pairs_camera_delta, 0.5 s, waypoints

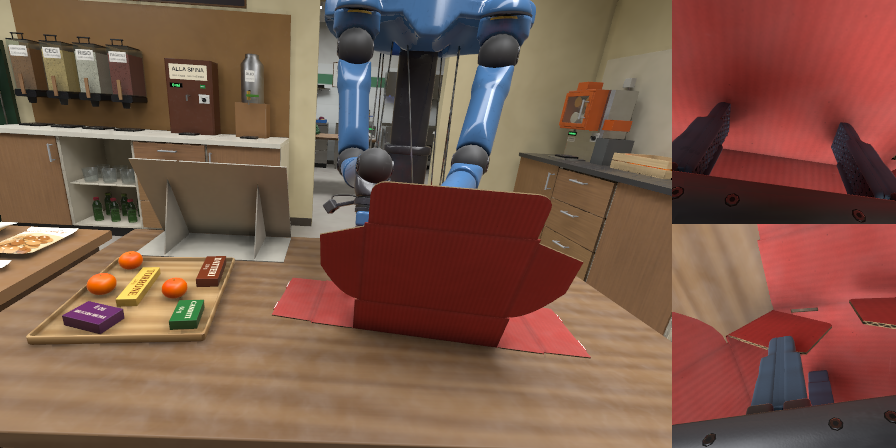R 57 100 718, -11 99 -3, 12 4 99, 0. L 197 195 732, -9 99 7, 99 10 -12, 93. Base. Camera 424, 6 -95 -32

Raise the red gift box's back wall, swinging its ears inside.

R: position x=+0 y=+12 z=+12 rotation rx=+2.2 ry=+0.2 rz=-0.2 grip=+1 | L: position x=+0 y=+11 z=+5 rotation rx=-0.1 ry=-0.1 rz=+0.1 grip=+1 | base forward=+0 left=+0 turn_left=+0.0
